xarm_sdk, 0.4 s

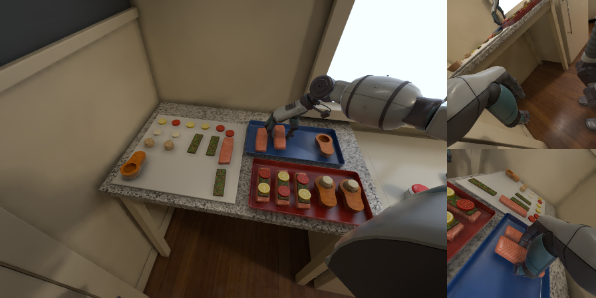R 597 -528 955, 0 -1 -100, 58 81 -1, 45, tips 21 23 153, 30 88 154, 5 89 155. L 271 244 787, 5 -6 -100, -49 87 -8, 35, tips 22 -30 153, 30 -85 155, 6 -86 154. Base. Head -25 46. Camera 113 -34 1541, 63 -29 -72, -42 -91 0
right.set_servo_cartesian([597.2, -528.3, 955.2, -179.7, 0.4, 144.3])
right.set_gripper_position(319)
right.move_thumb(20.5, 23.3, 153.4)
right.move_index(30.3, 88.2, 154.1)
right.move_middle(5.4, 88.6, 154.5)
left.set_servo_cartesian([271.3, 244.0, 786.7, -175.5, 0.5, -150.3])
left.set_gripper_position(249)
left.move_thumb(21.8, -30.2, 153.1)
left.move_index(29.8, -85.3, 155.0)
left.move_middle(6.0, -85.7, 154.4)
base.move(0.0, 0.0, 0.0)
head.move(-24.9, 46.0)

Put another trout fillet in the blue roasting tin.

right.set_servo_cartesian([598.6, -526.0, 929.9, -179.7, 0.6, 144.2])
right.set_gripper_position(212)
right.move_thumb(20.5, 28.3, 153.0)
right.move_index(30.2, 85.3, 153.6)
right.move_middle(5.5, 86.5, 153.5)
left.set_servo_cartesian([270.9, 244.0, 786.5, -175.4, 0.5, -150.3])
left.set_gripper_position(248)
left.move_thumb(21.7, -30.4, 153.1)
left.move_index(30.6, -86.0, 154.2)
left.move_middle(6.0, -85.5, 154.3)
head.move(-24.8, 46.0)
